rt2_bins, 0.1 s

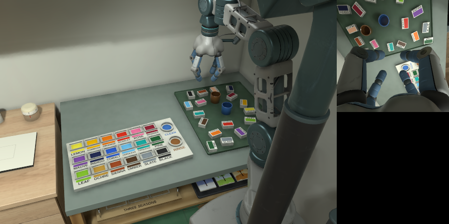R 563 -77 218, -1 0 -100, -37 93 0, 56, tips 0 -38 157, 36 0 157, 0 37 157, -36 0 157. Base. Camera -250 427 774, 72 -31 -62, -39 -92 0

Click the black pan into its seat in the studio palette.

0 144 125 128 128 128 138 177 128 120 131 141 128 132 128 141 132 115 128 132 128 128 128
